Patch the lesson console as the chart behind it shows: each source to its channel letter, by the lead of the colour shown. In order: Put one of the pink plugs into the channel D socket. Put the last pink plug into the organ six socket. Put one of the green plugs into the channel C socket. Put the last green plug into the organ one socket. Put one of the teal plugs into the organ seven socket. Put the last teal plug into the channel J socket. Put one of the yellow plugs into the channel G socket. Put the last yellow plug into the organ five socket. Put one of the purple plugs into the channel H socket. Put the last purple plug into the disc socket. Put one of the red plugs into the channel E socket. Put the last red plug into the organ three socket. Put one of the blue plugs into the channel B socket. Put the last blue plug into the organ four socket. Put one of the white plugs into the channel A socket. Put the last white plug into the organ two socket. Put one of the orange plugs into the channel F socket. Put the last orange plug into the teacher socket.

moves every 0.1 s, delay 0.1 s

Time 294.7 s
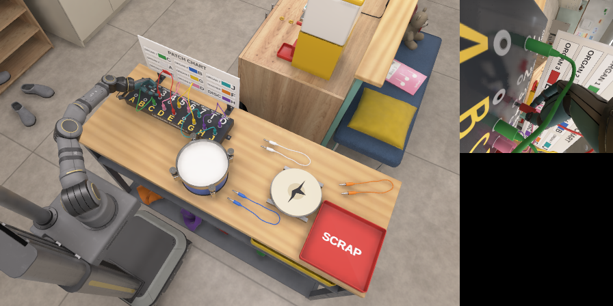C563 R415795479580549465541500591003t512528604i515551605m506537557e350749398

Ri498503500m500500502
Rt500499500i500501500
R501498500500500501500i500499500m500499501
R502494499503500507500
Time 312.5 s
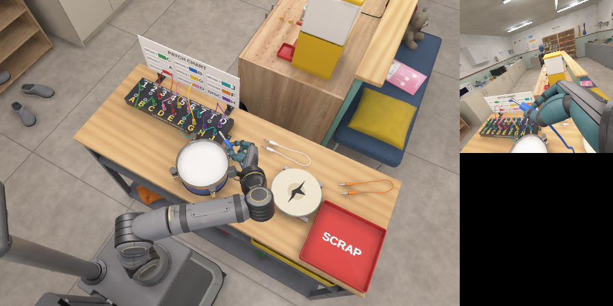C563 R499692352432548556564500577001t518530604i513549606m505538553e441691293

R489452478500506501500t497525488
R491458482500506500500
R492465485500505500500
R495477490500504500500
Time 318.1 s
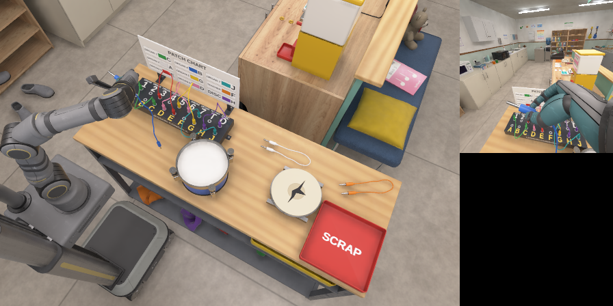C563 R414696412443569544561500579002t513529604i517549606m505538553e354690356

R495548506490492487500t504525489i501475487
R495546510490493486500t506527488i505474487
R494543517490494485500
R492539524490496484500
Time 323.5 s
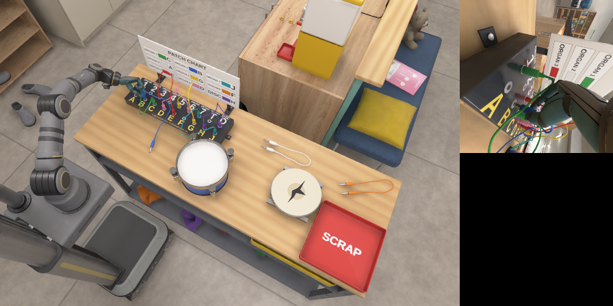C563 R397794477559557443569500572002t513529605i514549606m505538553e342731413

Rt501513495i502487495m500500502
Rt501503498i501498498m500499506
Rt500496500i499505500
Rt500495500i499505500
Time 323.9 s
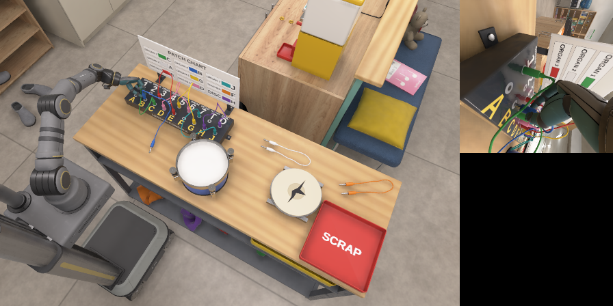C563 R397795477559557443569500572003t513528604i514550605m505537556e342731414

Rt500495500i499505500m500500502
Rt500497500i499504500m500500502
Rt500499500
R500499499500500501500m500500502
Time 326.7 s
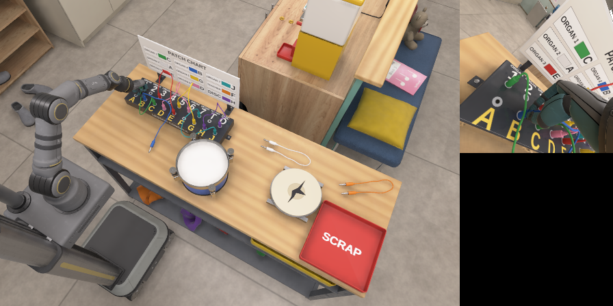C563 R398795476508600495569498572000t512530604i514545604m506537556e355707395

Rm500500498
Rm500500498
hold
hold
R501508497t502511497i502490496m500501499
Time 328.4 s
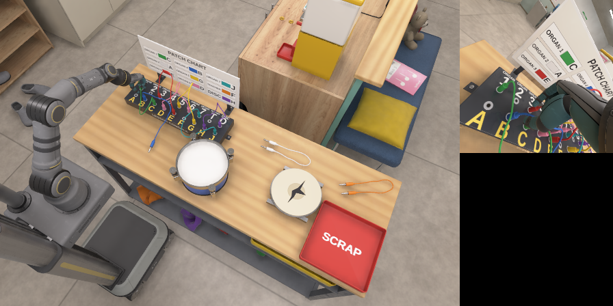C563 R398783475507600493569500572013t512521604i513558605m506536562e356703390

hold
hold
R493498493
R485495484
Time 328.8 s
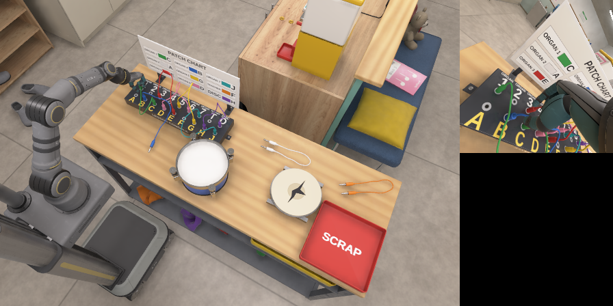C563 R398781475507600493569500572013t512521604i513558605m506536562e356703390

R476492474
R471490467499501500500
R472491460498503499500
R475494456497506498500
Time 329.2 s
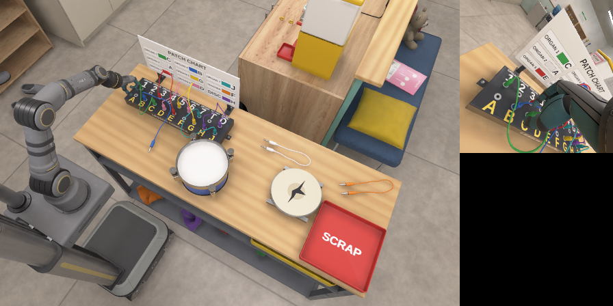C563 R391779467507599493570500572013t512521604i513558605m506536562e352698384

R484500451496510497500
R493506447494514496500
R501511444493518495500
R507514443491521494500
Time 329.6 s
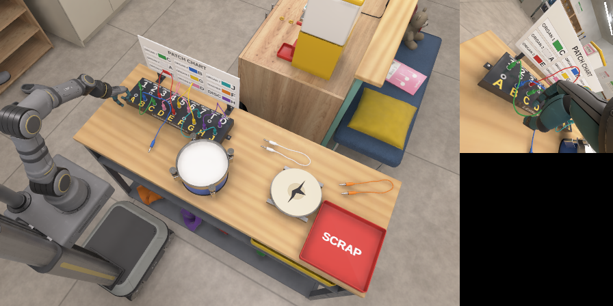C563 R385779451510599488577500564013t512521604i513558605m506536562e347693374

R510515445490522494500
R513515449490522494500
R515514458489522495500
R518513467489522496500
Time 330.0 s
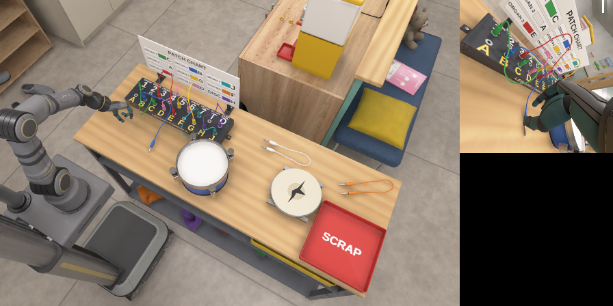C563 R388784434512596476590500543013t512521604i513558605m506536562e345692370

R521513477489522497500
R524512485489522497500
R525511490489522498500
R526511493488522498500
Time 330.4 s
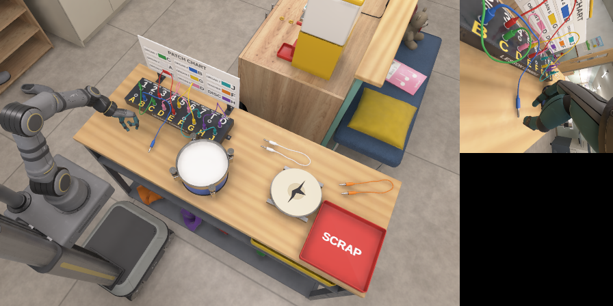C563 R395788425507592462598500520013t512521604i513558605m506536562e347694376

R526511493489522499500
R526511493489522500500
R526511493489522500500
R525512493490520501500
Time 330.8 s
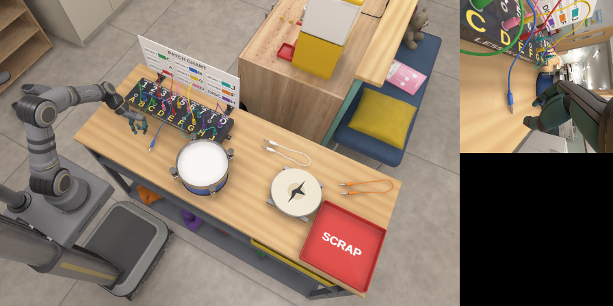C563 R403791423497586450600500495013t512521604i513558605m506536562e351700388

R522516494491518501500e522527525
R518519495493514501500
R512520496495510501500
R507519498
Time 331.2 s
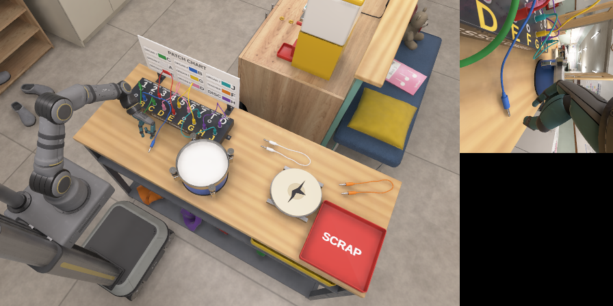C563 R409796421485581443597500475013t512521604i513558605m506536562e358709396

R504514498
R502508499500501500500
hold
hold
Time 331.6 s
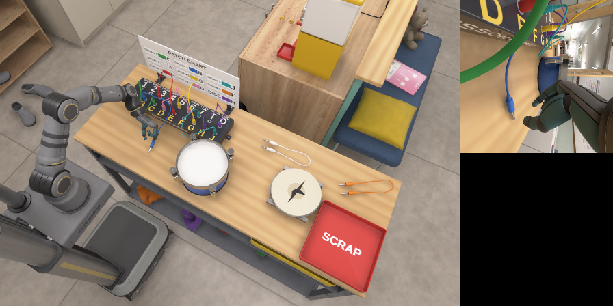C563 R410801420483580442596500472013t512521604i513558605m506536562e360713400

hold
R501509500500504500500
R502519500500508500500
R503527500500509500500
R503528500500508500500
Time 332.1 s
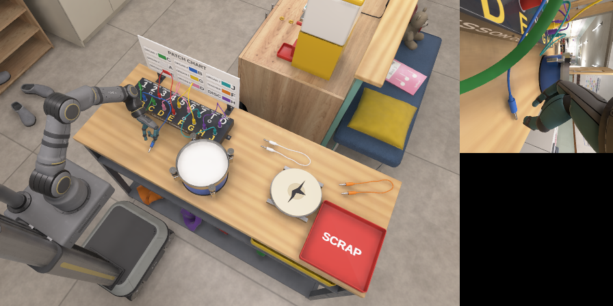C563 R410803420481580443595500468013t512521604i513558605m506536562e361715401

R502524499
R501519499
R500512499
hold
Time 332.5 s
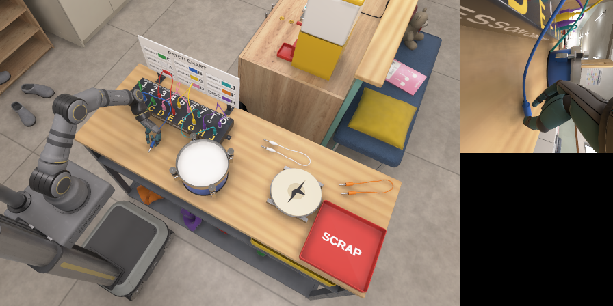C563 R411811420477580444592500462013t512521604i513558605m506536562e364721404

hold
hold
Rt501505500i500496500
hold
Ri500495500
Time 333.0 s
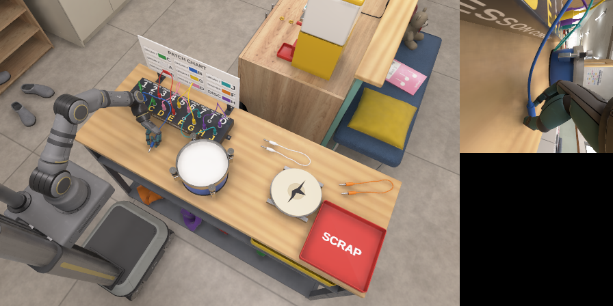C563 R411813420477580444592500462013t512522604i513557605m506536562e364722405

R501501500t500505500i500495500
Ri501495500
Rt501505500i501494500
Rt501505500i501494500
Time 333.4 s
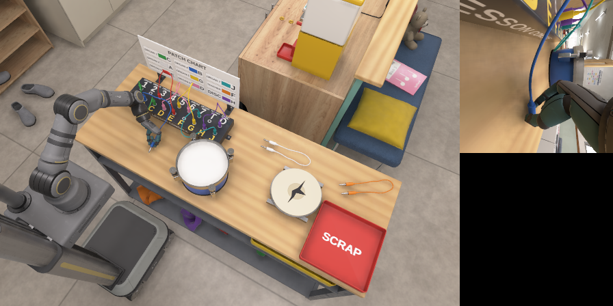C563 R411813420477580444592500462005t512527605i513553606m506536562e364722405

Rt501504499i501494499
Rt502514495i503485494m500500498
Rt503523490i505476488m500500497
Rt503525488i505473486
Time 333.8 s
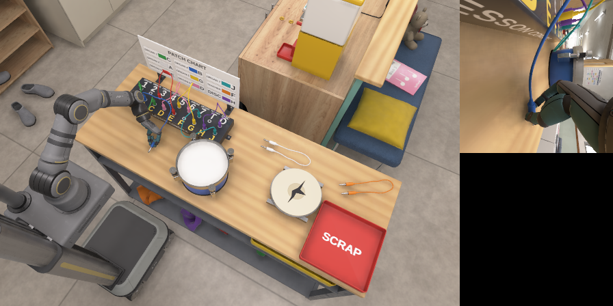C563 R411813420477580444592499462002t513529605i513551606m506536562e364722405

Rt503525488i506473486m500500497
Ri505473487m500500497
hold
Rm500500497
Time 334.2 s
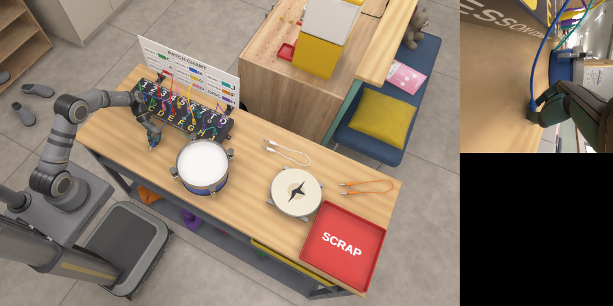C563 R411813420477580444592499462000t513531604i513550605m506537558e364722405

hold
Rt502519492i504479491
Rt501507498i501492498m500500501
R500501500t500499500i500501500
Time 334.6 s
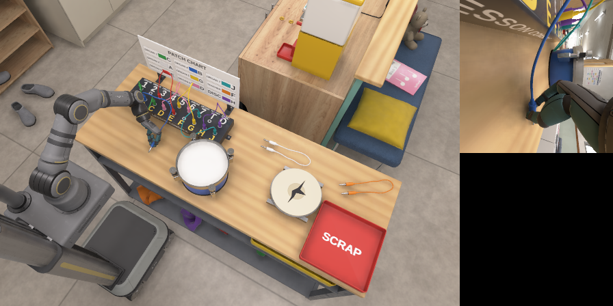C563 R411813420477580444592499462000t513531604i513550606m506537555e364722405

Rt500499500
Rt500499500i500502500
Rt500499500i500503500
Rt500495500i500506500m500500501
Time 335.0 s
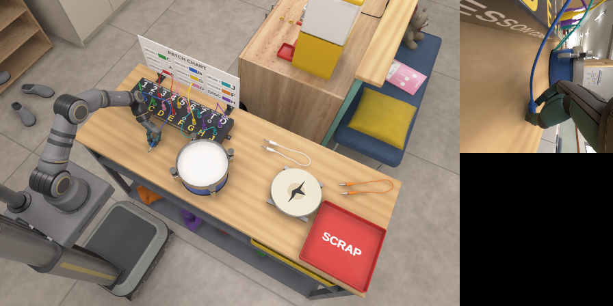C563 R411813420477580444592500462004t512528605i513551606m506537557e364722405

Rt501493500i500508500m500500502
Rt501493500i500508500m500501503
Rt501494500
R500500500i500504500m499500502
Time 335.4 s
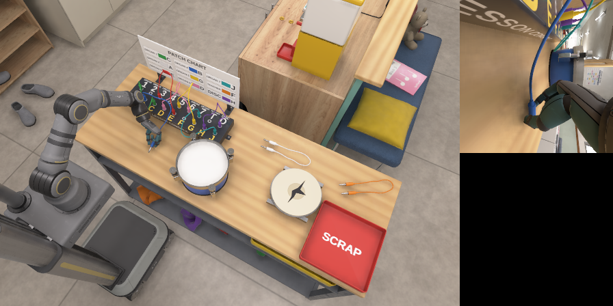C563 R411813420477580444592500462012t512522604i513557605m506537559e364722405

R500494500m499499503
R500488500t501502500i500501500
R500479499t501511498i501491498m500500501
R500474498t501520495i502482495m500500497
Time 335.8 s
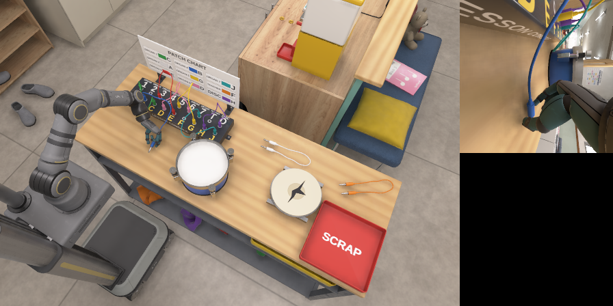C563 R411811420477580444592500462017t513519604i513561605m505536562e363721405

R500473497t500499500i500498500m500500501
R500475497t500503499i500497500m501500500
R500483498t499490503i498508503m500500502
hold
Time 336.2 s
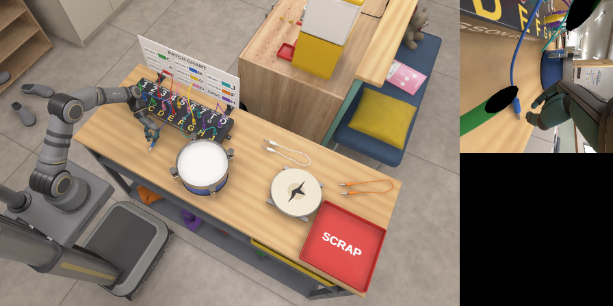C563 R411803420477580445593500462004t513528603i514552604m505536562e362716402

Ri499505501
hold
hold
hold
R501494500
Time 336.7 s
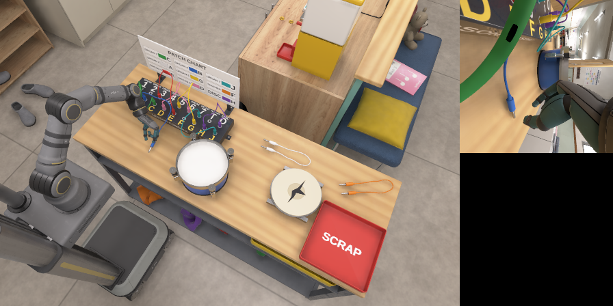C563 R411801419477580444592500462012t512522605i513557605m505537562e362715401

R501489500
R501489500
R501493500
R501501500
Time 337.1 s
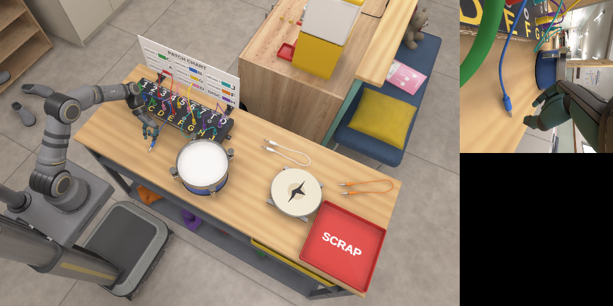C563 R411798420477580444592500462012t512522605i513557605m505537562e361714400

R502507500500499500500
hold
R501505500
hold
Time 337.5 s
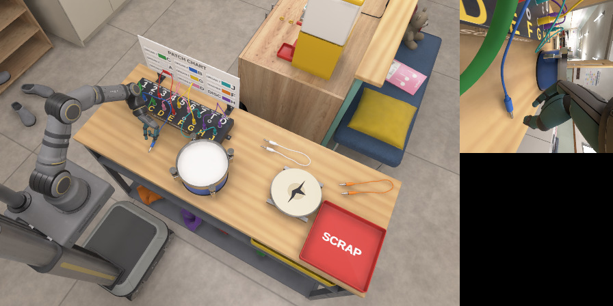C563 R411800420478580444593500463012t512522605i513557605m505537562e361714400

hold
hold
R501510501
R501519502
R501527502
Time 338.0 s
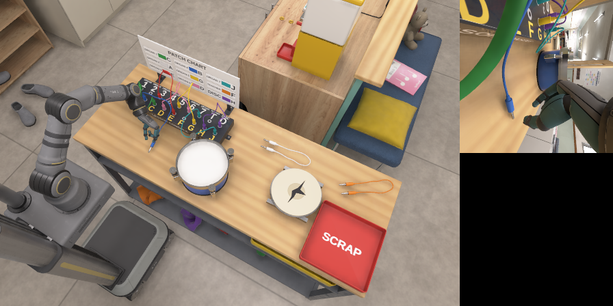C563 R411801420478580444593500463012t512522605i513557605m505537562e362715401

R501528502
R501525501
R500520500500501500500
R500513500
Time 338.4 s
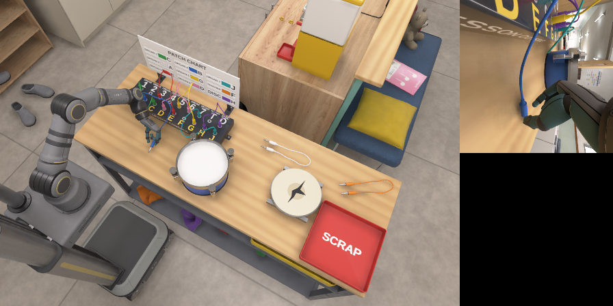C563 R411809420478580444593500463012t512522605i513557605m505537562e363720404

hold
hold
hold
Rt500505500i500498500
Rt500507500i500495500
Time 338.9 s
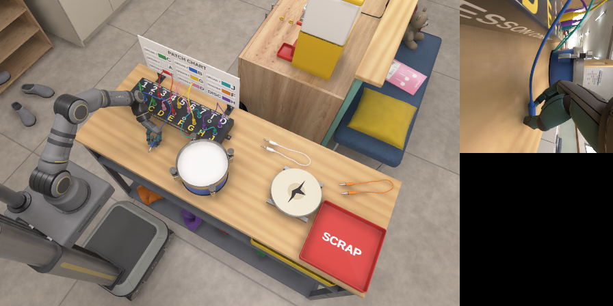C563 R411813421477580444592500462012t512522605i513557605m505537562e363722405

hold
Rt501507499i500495500
Rt501506499i501495500
Rt501501500i500498500
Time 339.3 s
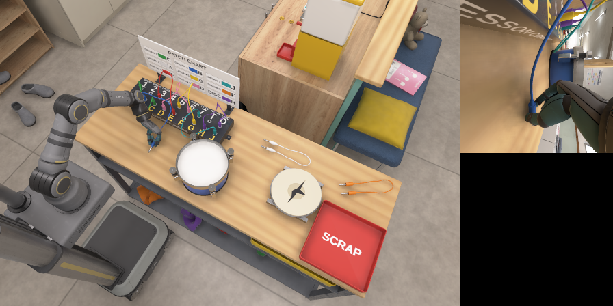C563 R411813421477580444592500462004t512528605i513553605m505536562e363722405

Rt502510497i502490497m500500499
Rt502520492i503480492m500500497
Rt503527487i505474487
Rt503523490i505478490m500500497
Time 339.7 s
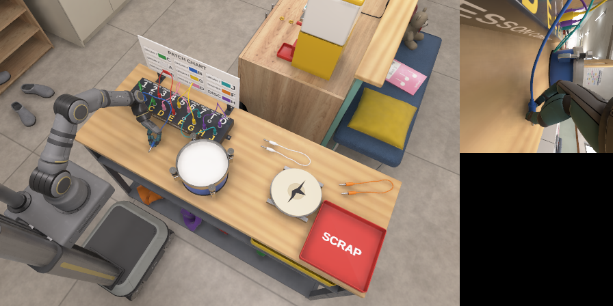C563 R411813421477580444592500462001t512530605i513551605m505537561e363722405

Rt502514494i503485494m500500497
Rt501510496i502489496
Rm500500497
hold
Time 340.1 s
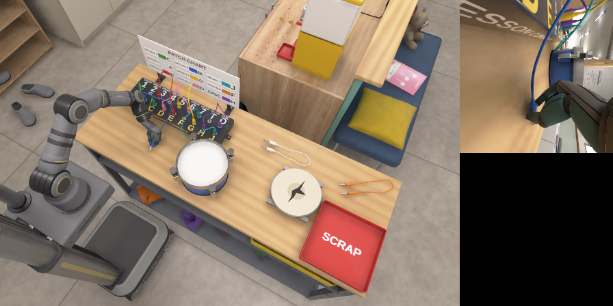C563 R411813420477580444592500462001t512530604i513551605m505537558e363722405

Rm500500497
R501495500
R501487500501499500500
R501475500502497500500t502512496m500501498
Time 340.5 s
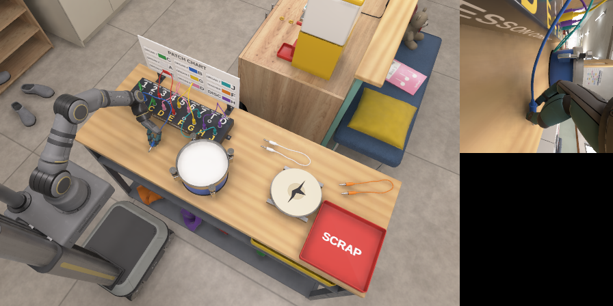C563 R411812421477580444592500462001t512530604i513551605m505537554e363722405

R500464501504495499500
R500455502507491498500
R500448503511488496500
R500444503513485496500
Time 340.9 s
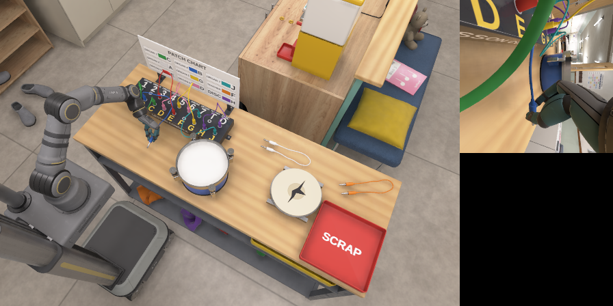C563 R412801421482583447595500468002t512530604i513551605m505538553e361715401

R500443503515483496500t501514495i502486495
R501443503516483497500t502517494i503484494
R501443504516482498500t502519492i503482492
R502443504517482499500t503522491i504479491
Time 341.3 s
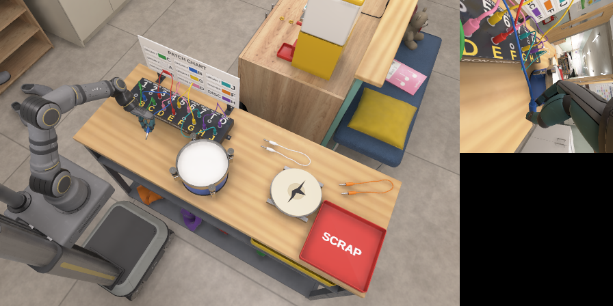C563 R412783423495592460599500486001t512531604i514551605m505538553e354700387

R502443503517482500500t503523490i505477489
R502443503517482500500t503525488i505476488
R502443503516482501500
R503445506516482502500
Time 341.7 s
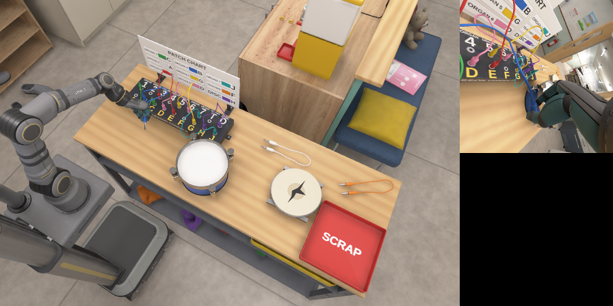C563 R413764425501598478600500507000t512531604i513550605m505538553e349692369

R505450510516482503500t502517493i503482492
R508459518517482504500t502510497i502489496
R511470527517482504500
R514481536516482505500
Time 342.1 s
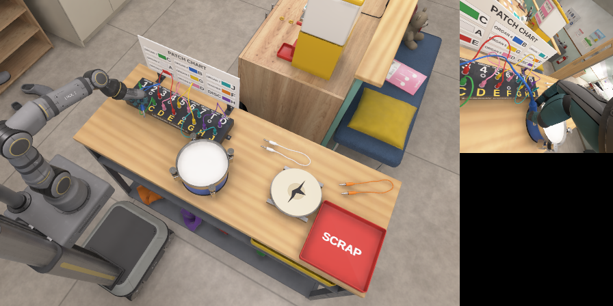C563 R414749429500600496596501527001t512530604i513551605m505538553e346690357

R517490544516482506500
R519496549516482507500t502514495i502487495
R521499552516482507500t502517494i503484494
R521501552516482508500t502519492i503482492
